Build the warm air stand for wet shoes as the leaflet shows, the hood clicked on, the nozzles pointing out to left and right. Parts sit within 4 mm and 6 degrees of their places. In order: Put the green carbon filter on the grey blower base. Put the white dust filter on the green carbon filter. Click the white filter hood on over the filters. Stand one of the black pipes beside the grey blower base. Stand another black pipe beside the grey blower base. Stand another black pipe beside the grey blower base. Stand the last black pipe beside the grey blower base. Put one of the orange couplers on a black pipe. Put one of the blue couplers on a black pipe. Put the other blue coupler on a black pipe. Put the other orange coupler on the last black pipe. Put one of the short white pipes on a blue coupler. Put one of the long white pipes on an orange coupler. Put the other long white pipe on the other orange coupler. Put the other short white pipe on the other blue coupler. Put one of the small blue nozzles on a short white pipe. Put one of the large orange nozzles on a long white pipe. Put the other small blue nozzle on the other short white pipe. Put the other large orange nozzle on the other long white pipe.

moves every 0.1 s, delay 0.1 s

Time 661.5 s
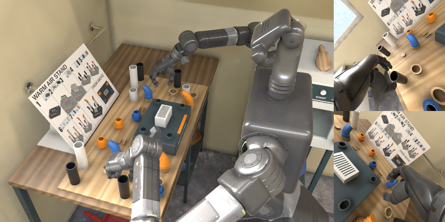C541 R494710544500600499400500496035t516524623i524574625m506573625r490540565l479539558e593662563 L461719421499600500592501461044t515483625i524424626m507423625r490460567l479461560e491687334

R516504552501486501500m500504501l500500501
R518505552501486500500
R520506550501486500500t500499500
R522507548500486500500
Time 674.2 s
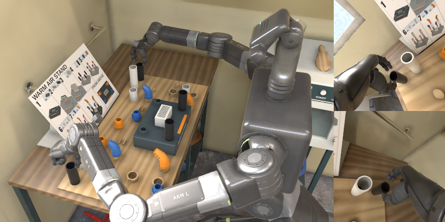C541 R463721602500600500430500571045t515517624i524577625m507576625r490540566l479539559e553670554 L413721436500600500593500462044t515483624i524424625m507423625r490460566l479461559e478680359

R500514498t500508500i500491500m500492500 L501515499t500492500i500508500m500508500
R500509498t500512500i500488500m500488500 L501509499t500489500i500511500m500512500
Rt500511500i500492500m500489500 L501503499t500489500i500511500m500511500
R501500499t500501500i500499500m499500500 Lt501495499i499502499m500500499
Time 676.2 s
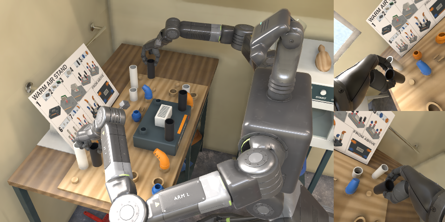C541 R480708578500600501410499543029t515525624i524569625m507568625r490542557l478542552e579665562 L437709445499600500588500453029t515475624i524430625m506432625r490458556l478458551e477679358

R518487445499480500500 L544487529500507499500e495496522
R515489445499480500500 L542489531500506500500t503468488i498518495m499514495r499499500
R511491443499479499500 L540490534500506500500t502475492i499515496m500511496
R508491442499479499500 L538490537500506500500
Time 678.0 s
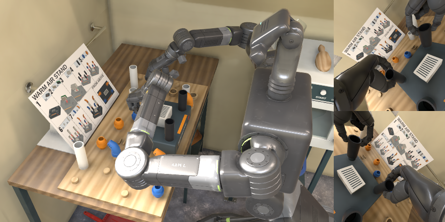C541 R488703530500600500401500490029t515524624i524569625m507568625r489543556l478542551e584663563 L474703485500600500577500436029t515475624i524430625m507431625r489457556l478458551e477676394

R501504499501499500500 L501504498502500501500
R500505499 L500504498
R500505499 L500504498
R501505499 L500505499
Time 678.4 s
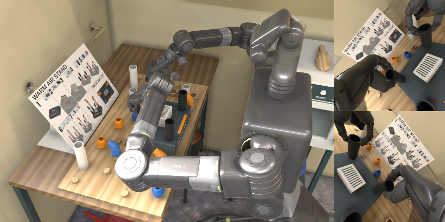C541 R488705531500600500401500489029t515524624i524569625m507568625r489543556l478542551e585663563 L474705485500600501577501436029t515475624i524430625m507431625r489457556l478458551e477677393

R501505499 L501505499
R501504498 L501505499
R501504498 L501505498
R501504498 L500505498
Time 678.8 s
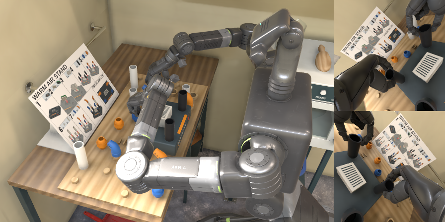C541 R488707531500600500401500489029t515524624i524569625m507568625r489543556l478542551e585664563 L474707485499600501577501436029t515475624i524430625m507431625r489457556l478458551e478678392

R501505499 L500505499
R501505499 L501505499
R501504499 L501504499
R500502499
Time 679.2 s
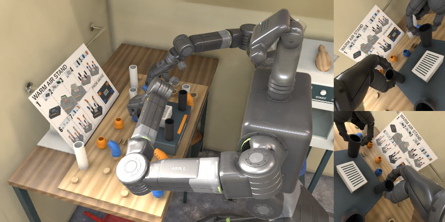C541 R488710531500600501401500489029t515524624i524569625m507568625r489543556l478542551e585665563 L474709485500600501577501436029t515475624i524430625m507431625r489457556l478458551e478680392

Lt503471490i498517495m499513495
Lt504468488i498519494m499515494
Lt504465486i498521494m499516494
Rt505535486m498483493 Lt504466487i497519494
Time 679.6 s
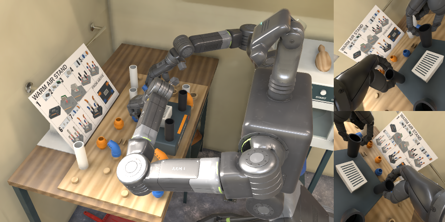C541 R488710531499600501401499489029t515524624i524569625m507568625r489543556l478542551e585665563 L474710485499600502577502436029t515475624i524430625m506432625r489457556l478458551e478680392

Rt502518495i498490497m499492497 Lt502483496i498509498m500508498
R501499498t500499500i500501500m501500500 L501499499t500501500i499500500m501500500
Rm501501500 Lt500501500i500499500m500499500
Rt500499500i500501500m501501500 Lt500501500i500498500m500498500
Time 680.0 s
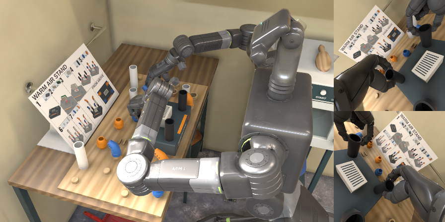C541 R488710531500600501401500489031t515523624i524570625m506568625r489543556l478542551e585665563 L474709485499600502577502436031t515476624i524430625m507431625r489457556l478458551e478680392

R501497499t500499500i500502500m500502500 L501496498t500501500i500498500m500498500
R501493499t500498500i500503500m500503500 L501492498t500502500i500497500m500497500
R500485499t500493500i500507500m500508500r500499502l500499501 L499484499t501506500i500495500m500494500r500500503l500501501
R500477498t500499500i499502500m500503500r500498506l501498505 L498478499t501501500i500499500m500499500r500502506l501502505
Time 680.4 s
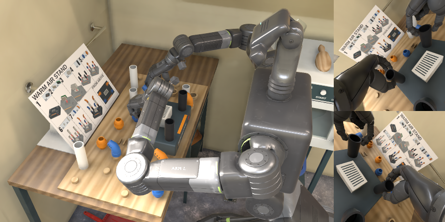C541 R488709531500600500401500489036t515521624i525572626m507571625r489543556l478542551e585665563 L474708484500600501577501436036t514478624i524427626m507428625r489457556l478458551e478680392

R494474496500497500500t500496500i499504500m499505500r500499505l501499504 L491477498500499500500t500505500i500496500m500496500r500501503l500502504
R486476493500493500500t500497500r501497504l500500504 L480483496500497500500t500504500m500496500r500502505l501501506
R475485489500488500500i500503500r501498504l501499504 L466493495500494500500r500501504
R466498485500485500500l501499504e463503495 L455503493500492500500r500501504l501501504e498495495
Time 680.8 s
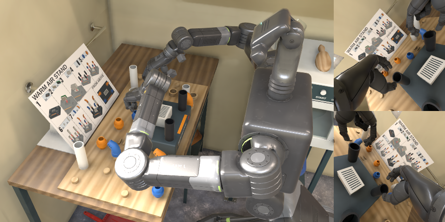C541 R486700530500600500401500484046t515516624i524577626m506578625r490541561l478540555e581663562 L470701484499600501578501438046t515483624i524422626m507423625r490459561l478460556e477675392

R462511484500483500500r500500502 L450512493500491500500l500500502e499498495
R464520485500482500500r500501501 L449519493500491500500r500500502l500500501e500502497
R471528487500482500500r500501501l500500501 L454525494500491500500
R478535490500482501500r500501501 L457530494500491500500
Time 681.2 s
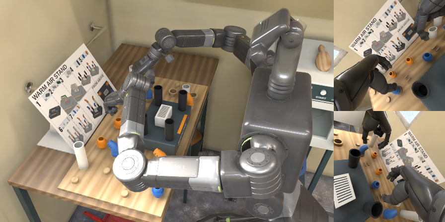C541 R471704524500600500408500462049t515515624i524579626m506578625r491539565l479539559e565666559 L450705482500600501585500447049t515485624i524421626m507421625r490460565l478461560e476675391

R485539493500483501500 L463533495500491501500
R492540496500483501500 L470537495500492501500
R497534498500487501500 L480534497500494501500
R500527499501493500500 L490529497500496500500
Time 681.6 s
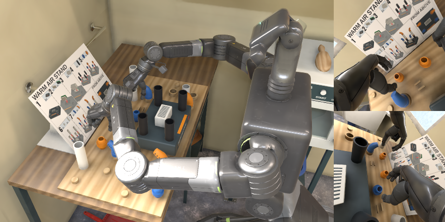C541 R464719521500600500420500440049t515515624i524579626m506578625r491540566l479539560e557674555 L434718480500600500591500458049t515485624i524421626m507421625r490459566l478461560e478679393

R501518499501497500500 L497519499
R501510498 L500511499
R501503499 L501504499
hold
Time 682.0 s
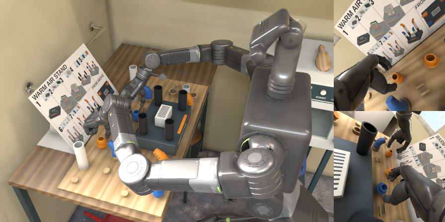C541 R464728521500600500424500435049t515515624i524579626m506578625r491540566l479539560e556678553 L432728479501600500592499462049t515485624i524421626m507421625r490459566l478461560e479683394

hold
L501499499500499501500
R501501499 L501502499500496501500
R501505499 L501505499500493500500
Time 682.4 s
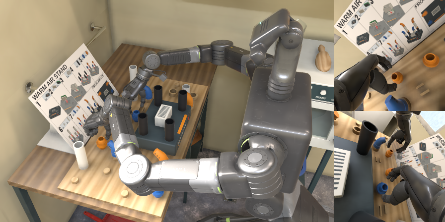C541 R464728521500600500424500435049t515515624i524579626m506578625r491540566l479539560e556678553 L432728479500600500593500462049t515485624i524421626m507421625r490459566l478461560e480683394

R501511499 L501511499500493500500e503503506
R500516499 L502516499500495500500e503505504
R500518499 L501518498500497500500e504507503
R501516499t500503500i500497500m500497500 L500516498t500497500i500503500m500503500e504507502
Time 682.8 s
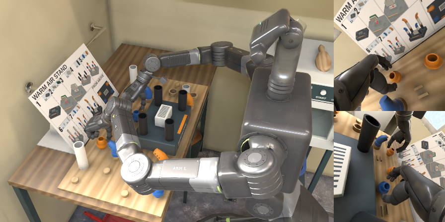C541 R464733521500600500424500435049t515515624i524579626m506578625r491540566l479539560e556680553 L432733479500600500595500470049t515485624i524421626m507421625r490459566l478461560e481685396

R501510499t500509500i500491500m500492500 L500511499t500491500i500509500m500509500e503504502
R501505498t500512500i500488500m500488500 L501506499t500488500i500512500m500512500
R500501498t500501500i500498500m500499500 L501501499t500499500i500502500m500502500
Rt501514497i499494498m500495498r499500499l500500499 Lt501487497i499506498m499504498r500500498l501500499
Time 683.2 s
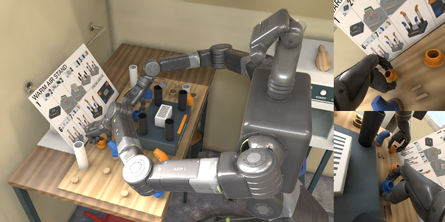C541 R464738521500600500424500435037t515520625i524572626m506572626r491540566l479539560e556682552 L432738479500600500596500471037t515480625i524427626m507428626r490459566l478461560e482687396

Rt503529491i498488496m500489495r500500497l501500497 Lt503472491i498512496m499510495r500500497l501500497
R501500499t504538486i498482495m500484493r500500497 Lt504463487i498518495m499515494
Rt504535487r500500497l501500497 Lt504465487i498519495m500515494r500500497l501500497
Rt504536487i498480495m499482494r500500497l501500497 Lt504465487i497522494m500517494r500500497
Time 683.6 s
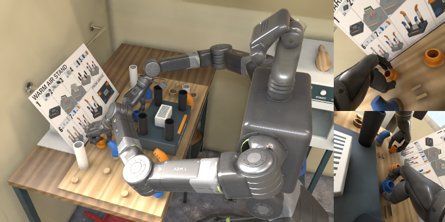C541 R464738521500600500424500435034t515523624i524572625m506572625r490540563l479539557e556682552 L432738479500600500596500471034t515477624i524427625m506429625r490460564l479461557e482687396

R501495499r500500497 L501495499t504465487l500500498
R501490499r500500497l500500498 L501489499r500500497l500500498
R500479499 L501478499
R501469498t504536486r500501498l500501498e501485505 L502469499501501501500t504464486i498521494r500499497l500499498
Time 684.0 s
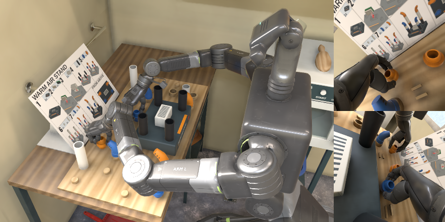C541 R464737521500600500424500435034t515523624i525571625m505571625r491540560l479539554e556681552 L432737479500600500596500471034t515477624i524427625m506429625r490460560l479461555e481686396

R506459495500497500500 L506459499501505500500
R513454491500495500500 L512452500500508500500
R522453487500493500500r499501499l500501499 L522450501500510500500r500499498l500499498
R530455485500493500500 L530451503500511500500e493480494
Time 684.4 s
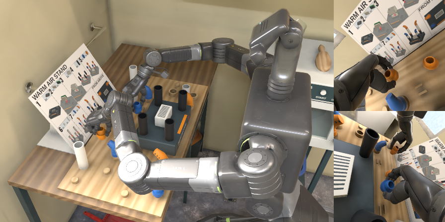C541 R466723519500600500426500432034t515523624i525572625m505571625r491541558l479540552e557675555 L434722479500600500594500466034t515477624i524428625m506429625r490459558l478460553e479681394

R538460485500493499500 L538457503500512500500e494482495
R542463486500493499500i496480494r500501499l500501499 L543461504499512500500r500499499l500499500e496484498
R547469491499492499500 L547469504499512499500e498490502
R549473496499492500500 L550473506500512499500e499491505
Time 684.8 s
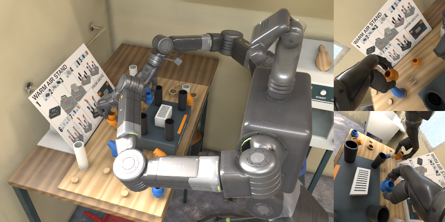C541 R480706514500600501433500425034t515523624i524572625m505571625r490542557l478541552e566668559 L448704481499600500587501451034t515477624i524428625m506429625r490458556l478459551e476674391

R551478503500492500500 L549480505500511499500
R551481509500493499500 L545485504500509500500
R547486514499493499500 L536494503500506499500
R540491517499494499500 L525500502
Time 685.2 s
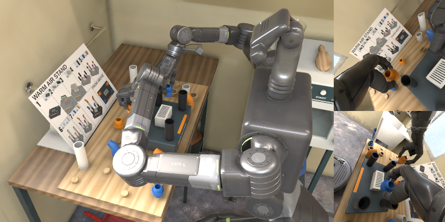C541 R501697515499600501442500419034t515523624i523572625m505571625r490542556l478542551e583663563 L468696484499600500579501438034t515477624i524428625m506429625r490458556l478458551e476672393

R531498516 L514504501
R521502512 L505504500500500500500
R511504506
R504504502
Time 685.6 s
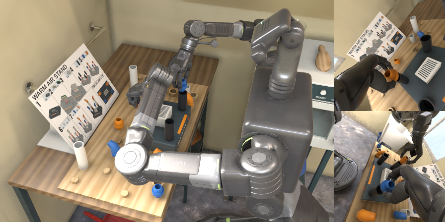C541 R514696522500600500446500416034t515523624i523572625m505571625r490542556l478542551e597659562 L475697485500600500577500437034t515477624i524428625m506429625r490458556l478458551e477673395

R501502499500499500500 L500500498
hold
hold
hold
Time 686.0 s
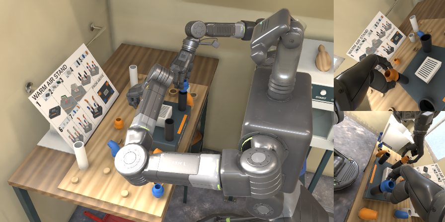C541 R515697523500600500447500415034t515523624i523572625m505571625r490542556l478542551e599659562 L474697485500600500577500436034t515477624i524428625m506429625r490458556l478458551e477673394

R500500499
R499502498 L500501499
R499504498500500499500 L500503499
R499505498 L500505498500500499500
R500505499 L500505498
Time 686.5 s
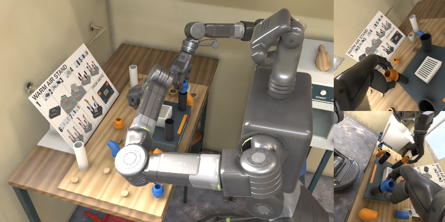C541 R514698523501600499447500415034t515523624i523572625m505571625r490542556l478542551e598659562 L474698485500600500577500436034t515477624i524428625m506429625r490458556l478458551e477674394

R501505499 L500504499
R501504499t503536486m501482493r500501499 L501504499
R501504499 L501504499
R500505499 L500505499
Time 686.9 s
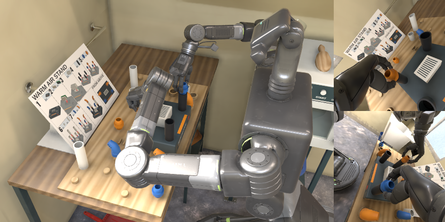C541 R514701523501600499447500415034t515523624i523572625m505571625r490543556l478542551e598660562 L474701485501600500577499436034t515477624i524428625m506429625r490458556l478458551e477675394

R500505499 L500505499
R500505498 L500505499
R501505498 L501505498
R501505499 L501505498
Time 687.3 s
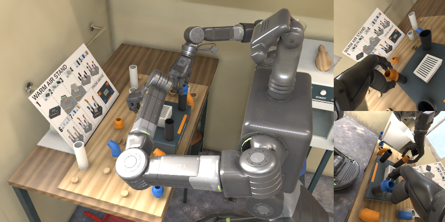C541 R514703523501600499447500415034t514523624i523572625m505571625r490543555l478542551e598660562 L474703485501600500577500436034t515477624i524428625m506429625r490458556l478458551e477676394

L501503499
R501502499
hold
hold
R500500499t502524493i499486497m500488496 L500500499t503476493i498514497m500511497
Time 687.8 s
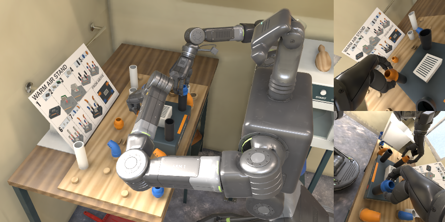C541 R514704522500600499447500415034t514523624i523572625m505571625r490543555l478542551e599660562 L474704485500600500577500436034t515477624i524428625m506429625r490458556l478458551e478677393

R500499499t500506499i500497499m500497499 L500499499t501494499i499503499m500503499
Rt500499500i500501500m500501500 Lt500501500i500499500m500499500
R501498499t500499500i499502500m500501500 L501498499t500501500i500499500m500499500
R501495499t500499500i499502500m500502500 L501495499t500501500i500498500m500498500
R501490499t500498500i499502500m500502500 L501489499t500501500i500498500m500498500
